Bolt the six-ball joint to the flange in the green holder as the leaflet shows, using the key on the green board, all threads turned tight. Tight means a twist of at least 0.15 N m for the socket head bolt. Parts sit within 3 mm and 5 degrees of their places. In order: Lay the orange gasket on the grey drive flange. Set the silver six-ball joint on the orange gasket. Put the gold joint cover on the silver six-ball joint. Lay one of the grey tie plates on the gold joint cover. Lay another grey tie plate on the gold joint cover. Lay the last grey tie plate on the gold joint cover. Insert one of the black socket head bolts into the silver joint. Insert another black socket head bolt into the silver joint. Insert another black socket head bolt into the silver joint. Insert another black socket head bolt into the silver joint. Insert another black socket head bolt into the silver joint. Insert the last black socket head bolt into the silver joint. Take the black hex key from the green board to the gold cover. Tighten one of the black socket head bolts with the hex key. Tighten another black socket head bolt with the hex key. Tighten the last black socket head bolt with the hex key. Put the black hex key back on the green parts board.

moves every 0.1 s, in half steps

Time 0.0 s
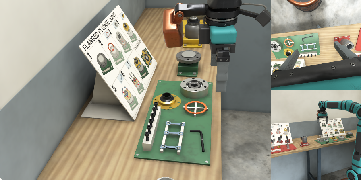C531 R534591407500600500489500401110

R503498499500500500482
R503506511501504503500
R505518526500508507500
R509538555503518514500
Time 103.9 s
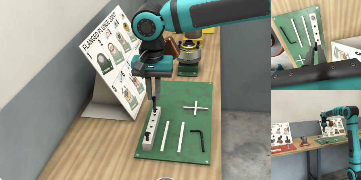C531 R499626447500600499402500520012

R554472631
R554472631
R556474632
R556472632
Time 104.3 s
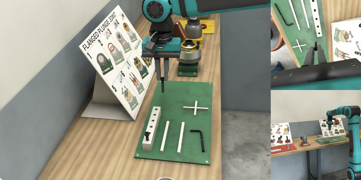C531 R507622468499600499402500520012

R554472631
R554472631
R555472629
R554472631
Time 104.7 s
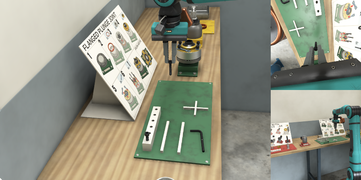C531 R516618490499600499402500520012

R554472631
R554474631
R555474629
R555472629
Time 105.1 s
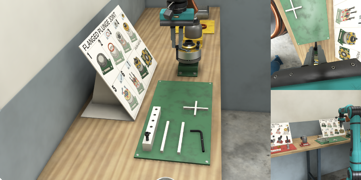C531 R524614511499600499402500520012

R555472629
R554472631
R554472631
R555474629
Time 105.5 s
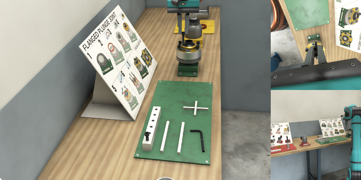C531 R532610532499600499402500520012

R553484621
R546496610
R536514580
R523526551
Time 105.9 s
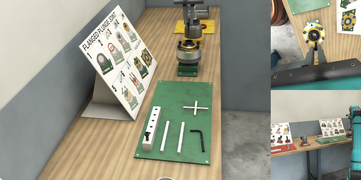C531 R539609550499600499402500520012

R513522524
hold
hold
hold
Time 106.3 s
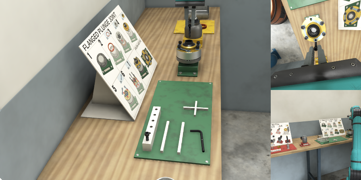C531 R541613553500600500402500520012

hold
hold
hold
R500496496
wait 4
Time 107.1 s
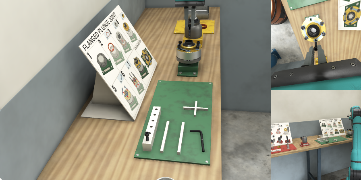C531 R541613553500600500402500520012

R502516497
R502532497
R502540497501500498500
R502538497
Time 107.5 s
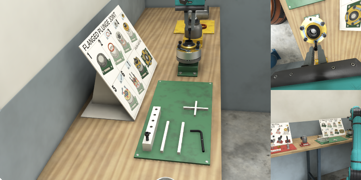C531 R541617553500600500402500520012

R501536498
R501538498
R503540499
R501540498
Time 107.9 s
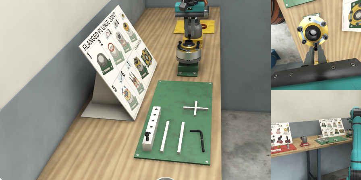C531 R541624553500600500402500520012

R502534497
R502524497
hold
hold
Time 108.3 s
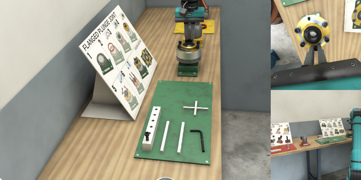C531 R541628553500600500402500520012

hold
hold
R501498498500500500510
hold
hold
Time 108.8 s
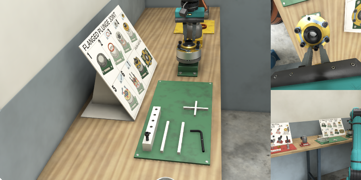C531 R541628553500600500402500520022

hold
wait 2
R504484498
R501472494
R492454474
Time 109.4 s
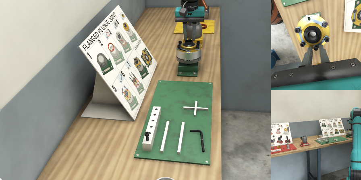C531 R541627553500600500402500520022

R483448447
R468460413
R459478386
R452498370
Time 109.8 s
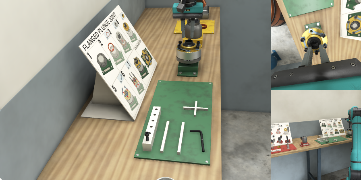C531 R536621542500600500402500520022

R449510364
R450514362
R449514360
R449514360
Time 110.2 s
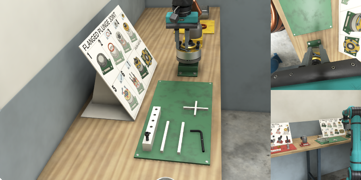C531 R528623521501600501402500520022

R449514360
R448514361
R448516361
R448514361
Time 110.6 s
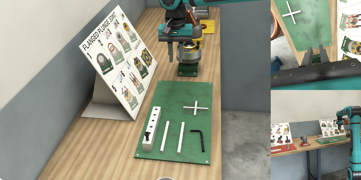C531 R520626499501600501402500520022

R450514362
R448514361
R448516361
R448516361
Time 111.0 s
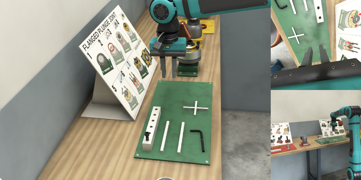C531 R512629477501600501402500520022

R448514361
R450514362
R448514361
R448516361
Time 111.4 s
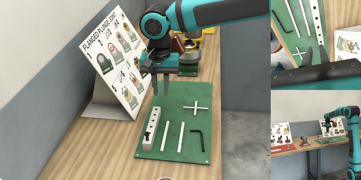C531 R503632455501600501402501520022

R448516361
R449516364
R454518372
R461528395
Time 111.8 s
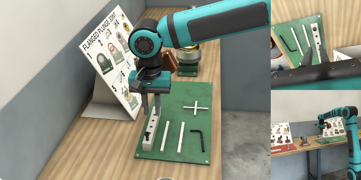C531 R496634436501600501402500520022

R472538422
R485540456
R495536478
R500524493
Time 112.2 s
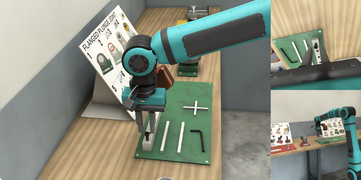C531 R492641424501600501402500520022

hold
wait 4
R502498501
hold
R502498504
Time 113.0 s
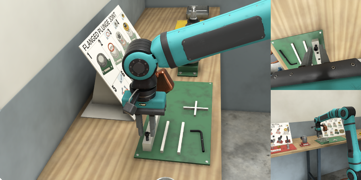C531 R491643424500600500402500520022

hold
R502498501
hold
hold
R503498499499500502478
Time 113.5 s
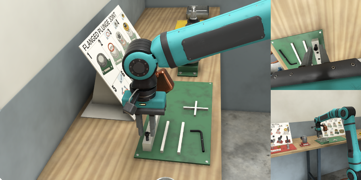C531 R491643424500600500402500520022

hold
hold
R502498501500500500500
hold
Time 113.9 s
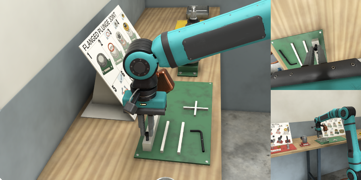C531 R492643424500600500402500520012

hold
R501482498
R501464498
R501446498
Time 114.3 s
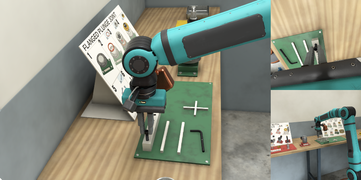C531 R491640424500600500402500520012

R504436505
R514434527
R524434557
R540446592
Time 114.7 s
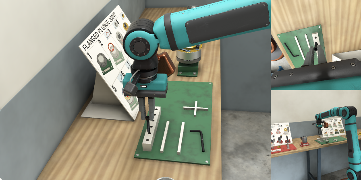C531 R493630429500600500402500520012

R549460616
R557470630
R560474637
R559476638
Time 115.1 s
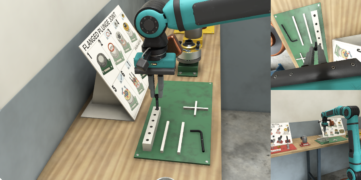C531 R502625449500600499402500520012

R560476640
R559478638
R562476638
R559476638
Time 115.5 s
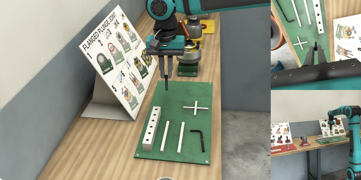C531 R510622469500600499402500520012

R560476640
R559478638
R559478638
R560478637
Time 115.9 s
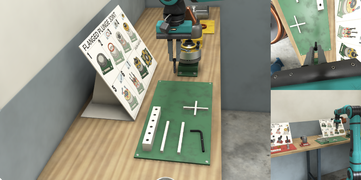C531 R520619494500600499402500520012

R560476637
R560474637
R560476637
R557478630
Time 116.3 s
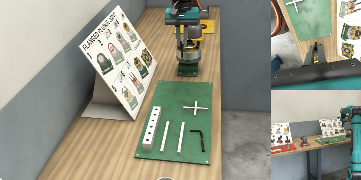C531 R529615516500600499402500520012

R553478621
R543482599
R533486574
R519490542
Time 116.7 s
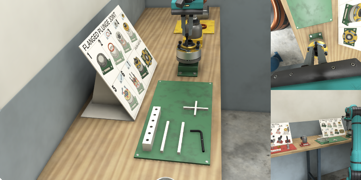C531 R535613531500600500402500520012

hold
R504496505
R503496499
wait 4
R500496496
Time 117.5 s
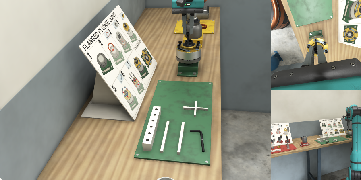C531 R536613533500600500402500520012

R501496494
hold
R502496497
hold
hold
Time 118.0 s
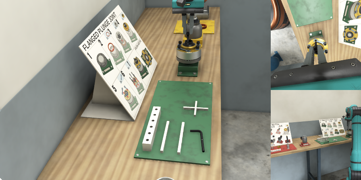C531 R536613533500600500402500520012

R502514497
R502532497
R502540497
R504540498
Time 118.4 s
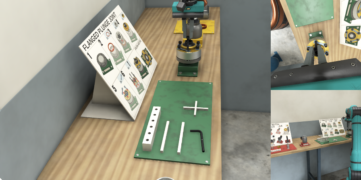C531 R536617533500600500402500520012

R503536499
R503538499
R501540498
R501540498
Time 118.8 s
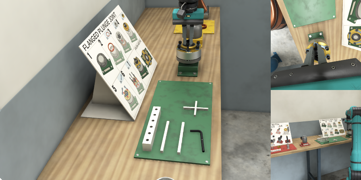C531 R536624533500600500402500520012

R502534497
R502524497
R502512497
hold
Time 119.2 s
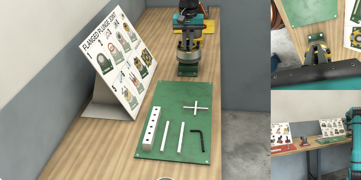C531 R536628533500600500402500520012

R501500498
hold
hold
R501498498500500500510
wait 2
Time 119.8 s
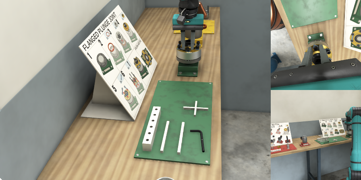C531 R536628533500600500402500520022

hold
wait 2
R502484497
R503474495502498501500
R501464482504492500500
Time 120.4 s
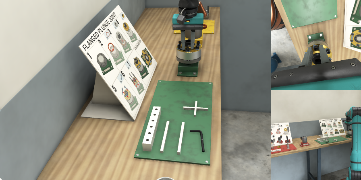C531 R536627533500600500402500520022

R502466466508484498500
R499480443513472498500
R498498426517462499497
R497510416522456499500
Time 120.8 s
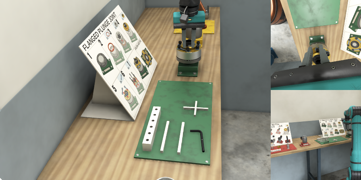C531 R536624526500600506400500508019

R497516412523454500500
R496518411522454502500
R496520411521454504500
R494522410522452506500
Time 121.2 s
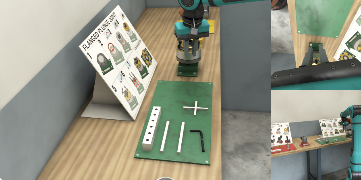C531 R535627512497598518402500483019

R494522410521452508500
R494520410521452508500
R493520407520454510500
R493520407520454510500
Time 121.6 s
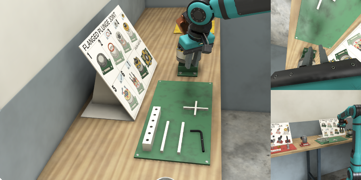C531 R534631498487595527410500457019

R491520406519452511500
R491518406518452513500
R491518406517452515500
R491520406516452517500
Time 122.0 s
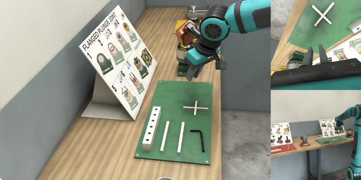C531 R532634483474591532424501435019

R491520406515454518500
R491520403513454517500
R491518403512454519500
R489518402512452519500
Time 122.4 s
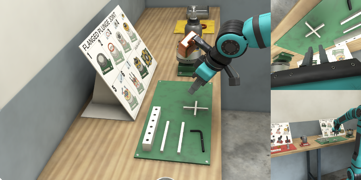C531 R530638468458585530443501418019

R489518402509452520500
R490520400508452521500
R492518402505452522500
R493518404505454522500
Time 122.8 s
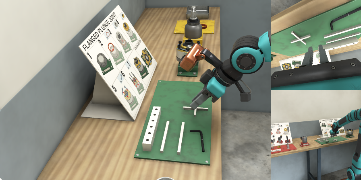C531 R529641455444579523463501407019

R492516413505458519500
R492512428502466515500
R495508446500474512500
R499504467499484509500
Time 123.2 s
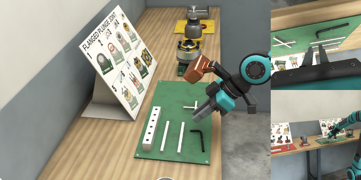C531 R528644440432572510486501401019

hold
hold
hold
hold
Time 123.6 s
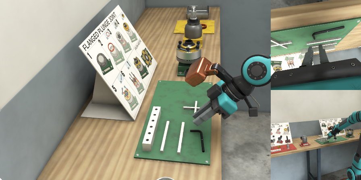C531 R527644438430571508490500401019

hold
hold
hold
R500498500
hold
R502498501
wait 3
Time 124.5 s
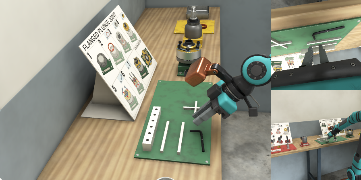C531 R527644438430571507490500401019

R500524500
R500546500
R500554500
R502544501
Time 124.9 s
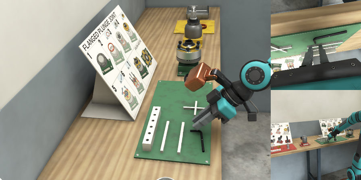C531 R527649438430571507490500401019

R503524499
hold
R503502499
hold
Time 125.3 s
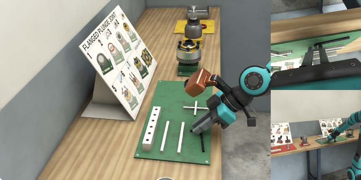C531 R527653438430571507490500401019

hold
R502498501500500500481
hold
hold
hold
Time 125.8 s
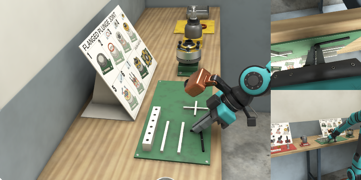C531 R527653439430571507490500401005

R501498498
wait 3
R503486499
R502474504499498497500
R505462519500490488500
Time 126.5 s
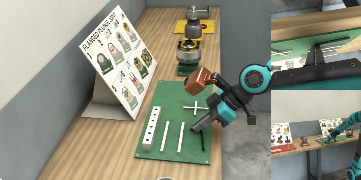C531 R527652439430571507490500401005

R506458544498478476500
R510458576500462458500
R515458607502448443500
R521460627508438432500
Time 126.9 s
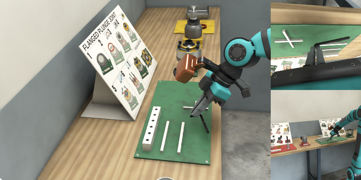C531 R529645450447585495511501401005

R524458641515434429500
R528456648522434429500
R527454652529434429500
R526452654535434430500
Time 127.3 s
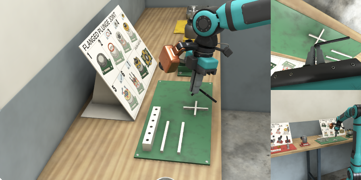C531 R532638473485599493547501411005

R522450656542434434500
R520448660546434439500
R516446662553434443500
R514442663559432449500
